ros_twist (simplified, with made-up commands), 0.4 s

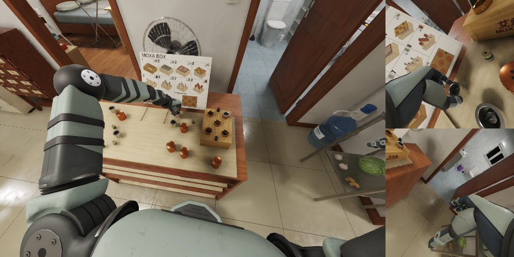R 345 -460 287, 1 0 -100, 100 -4 1, 81, tips 13 -10 103, 18 89 104, 3 90 105, -11 90 102. L 621 202 49, 1 0 -100, -92 39 0, 20, tips 13 -16 104, 12 -60 105, 5 -37 61, -9 -34 54. Base. Head 11 54. Camera 126 13 613, 57 11 -81, 19 -98 0

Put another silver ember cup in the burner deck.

right_twist: {linear: {x: 0.000, y: 0.002, z: 0.001}, angular: {x: 0.00, y: 0.00, z: 0.00}}
right_gripper: {position: 0.081}
right_thumb: {thumb_x: 0.000, thumb_y: 0.000, thumb_z: 0.000}
right_index: {index_x: 0.000, index_y: 0.000, index_z: 0.000}
right_middle: {middle_x: 0.000, middle_y: 0.000, middle_z: 0.000}
right_ring: {ring_x: 0.000, ring_y: 0.000, ring_z: 0.000}
left_twist: {linear: {x: -0.007, y: -0.121, z: 0.132}, angular: {x: 0.00, y: 0.00, z: 0.00}}
left_gripper: {position: 0.005}
left_thumb: {thumb_x: 0.000, thumb_y: -0.003, thumb_z: 0.000}
left_index: {index_x: 0.001, index_y: 0.003, index_z: 0.002}
left_middle: {middle_x: 0.000, middle_y: 0.000, middle_z: -0.006}
left_ring: {ring_x: 0.000, ring_y: -0.001, ring_z: -0.002}
cmd_vel: {linear: {x: 0.000, y: 0.000}, angular: {z: 0.000}}
head: {pan: 0.00, tilt: 0.00}
